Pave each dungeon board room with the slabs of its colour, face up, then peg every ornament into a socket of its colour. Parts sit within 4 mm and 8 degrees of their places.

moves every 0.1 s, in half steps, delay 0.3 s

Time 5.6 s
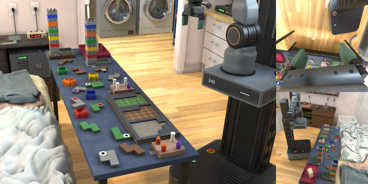C525 R578610695500600500566500425094e611521628

hold
B503500495
B512500483
B524499465
B535498449
R500500500 B542498438
B546497434
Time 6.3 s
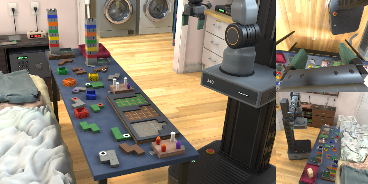C525 R578610694500600500562500422094e608521626

B547497431
B546497435
B540498445
B531499457
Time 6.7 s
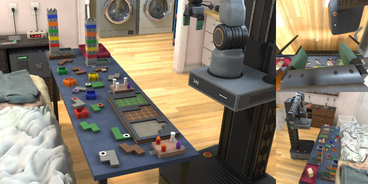C525 R578610692500600500546500411094e594521619

B520499472
B509500488
R500500500
R500500500
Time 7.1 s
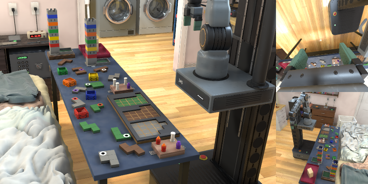C525 R577610690500600500533500406094e583521616

hold
hold
hold
E502500
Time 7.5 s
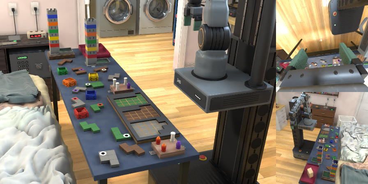C525 R577610690500600500533500406094e583521616

E519504
E549509
E582516
E606520
E612521
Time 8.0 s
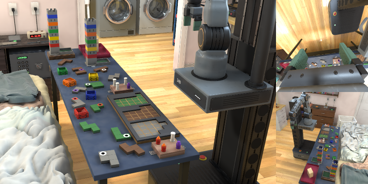C525 R577610690500600500533500406094e583521616

E598519
E567513
hold
hold
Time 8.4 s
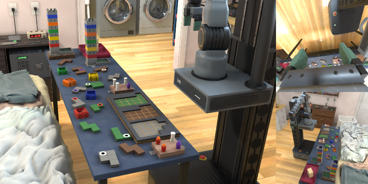C525 R577610690500600500533500406094e583521616

hold
hold
hold
hold
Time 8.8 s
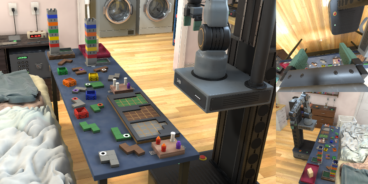C525 R577610690500600500533500406094e583521616

hold
R500506500e500506500
R500520500e500520500
R500538500e500536502
R500550500e500544504
R500550500e500544504
R500546500e500542502
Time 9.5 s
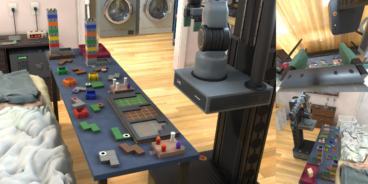C525 R577613690500600500533500406094e583525616

R500542500e500542500
R500542500e500542500
R500540500e500542498
R500534500e500542496
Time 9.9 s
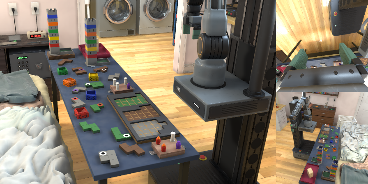C525 R577624690500600500533500406094e583534616

R500520500e500534492
hold
hold
hold
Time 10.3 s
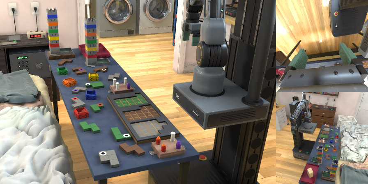C525 R577632690500600500533500406094e583542616

hold
hold
R496490498500500500471
R490478496
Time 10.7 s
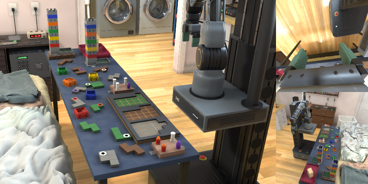C525 R577632690500600500533500406094e583543615

R471480489
R449490481500498500500
R419496470
R396500459500498500500
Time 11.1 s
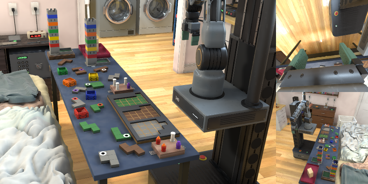C525 R574629689500600500533500406089e582542613

R380504452500498500500
R374508450500496500500
R372520450
R370532449498498502500
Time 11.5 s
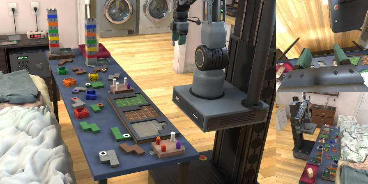C525 R553629681501600501534500406065e579542610

R370540449498498502500
R370544449500496502500
R370546449
R370546449500496502500
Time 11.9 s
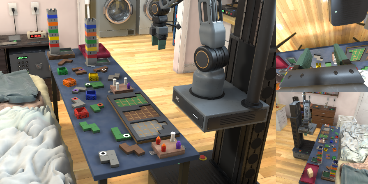C525 R526635670501600500536500407065e572543613

R370546449
R368546449
R368546449500498502500
R370546449500496502500
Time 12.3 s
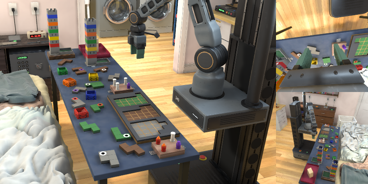C525 R499644660501600500539500408065e556549617

R370546449
R374546450500496500500
R388546456
R408542465500498502500
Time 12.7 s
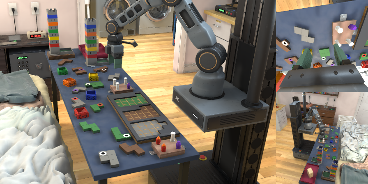C525 R471653649501600500540500409065e537560618

R435532477
R461520486
R480510495
hold
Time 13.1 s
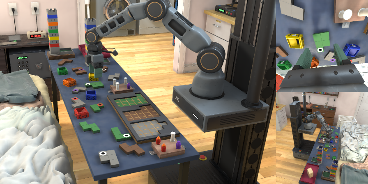C525 R451662641501600500542500409065e523574617

hold
R500500500
hold
hold
R504508500
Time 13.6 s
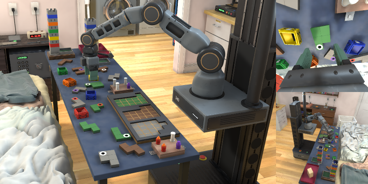C525 R449663640500600500542500409065e521576617

R508518500498502500500
R508528500
R504532500
R500528498
R500524500
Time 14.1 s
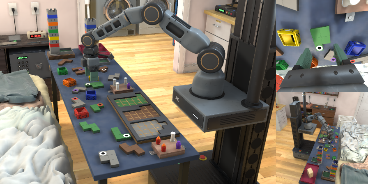C525 R450666640500600500541500409065e521577617

R500520500
R500520500500500500480
R500516500
R500512500
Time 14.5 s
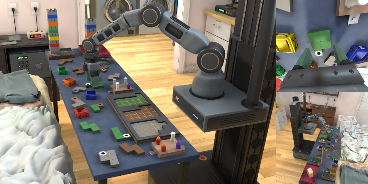C525 R450671640500600499541499409065e519580618

R500506500
hold
hold
hold
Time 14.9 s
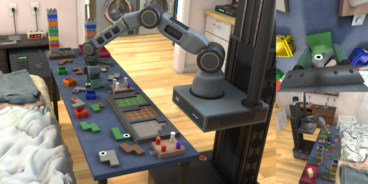C525 R450674640500600499541499409056e519581618

R500486500500500500490
R502466496500496500500
R511438485500486502500
R524424469500474500500
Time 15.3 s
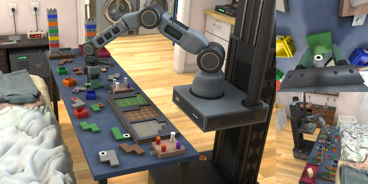C525 R450674640500600499541499409055e519581618

R543430446500456500500
R558450425500438500500
R571476407500424498500
R579498398500414498500
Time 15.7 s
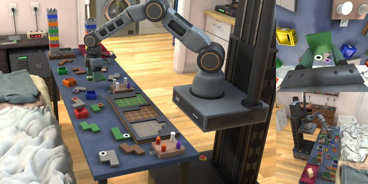C525 R455660634500600500558500419055e526569613

R583514394500410498500
R583520394500412500500
R579526400500416500500
R573528408500422500500
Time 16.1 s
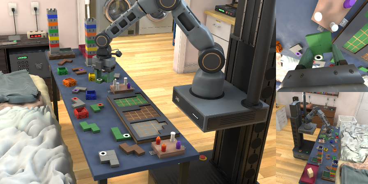C525 R471658613500600500594500466055e537556603

R560528425500436498500
R543524446500454498500
R523518471498474500500
R511512487498490500500
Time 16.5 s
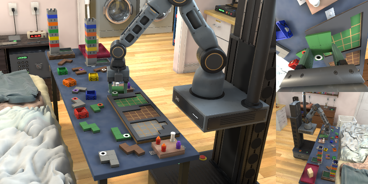C525 R487664593500600501598500522055e544552595

hold
hold
R500500500500500500500
hold
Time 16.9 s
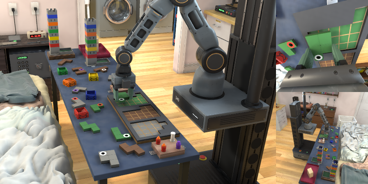C525 R490667589500600500594500534055e544552593

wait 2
R498504500
R496508500
R498512500
R500514500
R500516500
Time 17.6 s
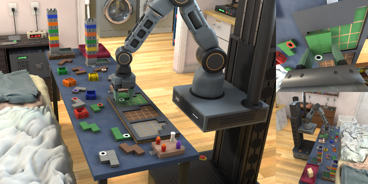C525 R490667589500600500594500534055e543553593

R500516500
R500512500
R500508500
hold
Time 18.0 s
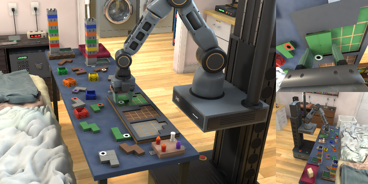C525 R489671589500600500594500534055e540554593

hold
hold
R500502500500500500510
R500502500500500500507
hold
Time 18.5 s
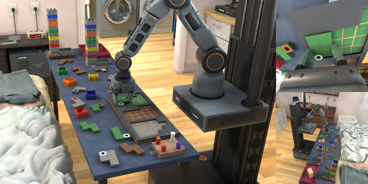C525 R489672589500600500594500534055e540554593

hold
hold
hold
hold
hold
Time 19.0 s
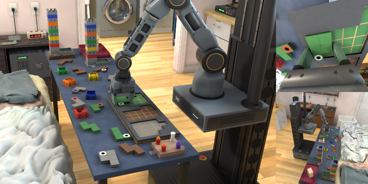C525 R489672589500600500594500534062e540555593

R500486500
R498470500
R488460499500508500500
R472462497500518500482
R446478493500536500500
R420492490500552500500
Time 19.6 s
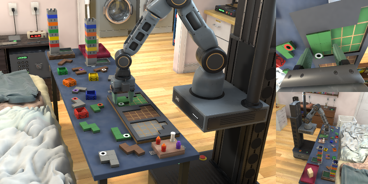C525 R489668589500600500594500533062e543553593

R393502487500568500500
R375502484500580500500
R367502481500586502500
R371504481500586502500
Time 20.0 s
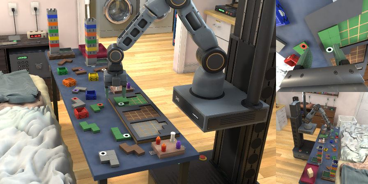C525 R476664587501600500600499503053e535558592

R385508484500576502500
R404512489500562502500
R434512493500544502500
R460508496500526502500
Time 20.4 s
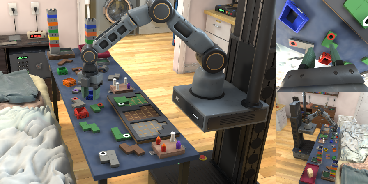C525 R448664584501600500583499445044e520575590

R480504497500512502500
hold
hold
hold
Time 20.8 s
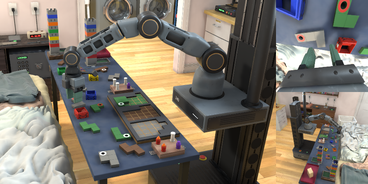C525 R436666582500600500564500423044e514585590

hold
R502506500500502500500
R502514500500506500500
R500520500
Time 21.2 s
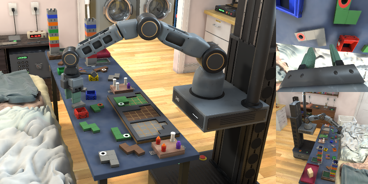C525 R435666582500600500564500423044e514585590

R500524500
R500524500
R500522500500500500472
R500518500
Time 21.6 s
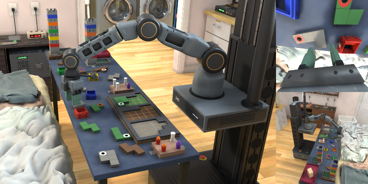C525 R436670582500600500562500421044e513587590

R500514500
R500508500
R500502500
hold
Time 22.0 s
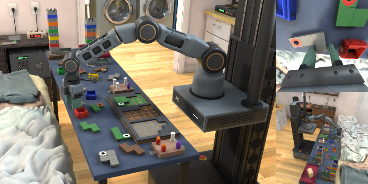C525 R436674582500600500562500421032e512589589

hold
R500484500500500500490
R502466498
R512444493500508500500
R525438483500520500500
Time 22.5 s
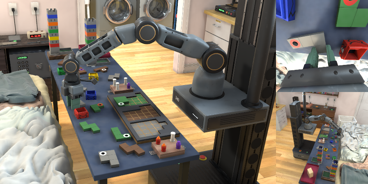C525 R436674582500600500562500421026e512589589

R548452466500538500500
R571478449500554498500
R593494435500570498500
R606498425500580500500
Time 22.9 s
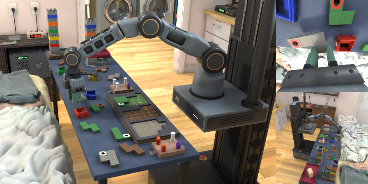C525 R439663580499600500553500415026e518578588

R612498420500586500500
R614498420500588498500
R614502420500588498500
R614506420500586500500
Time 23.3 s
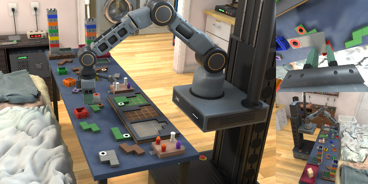C525 R460662565499600500503500400026e530564581

R612514420498586500500
R610518421498586500500
R598520431500578498500
R583520442500564498500
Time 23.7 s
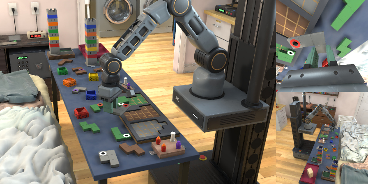C525 R484663548499600501443500418026e542557575

R556516459498544500500
R533510476498526500500
R515504489500514498500
hold
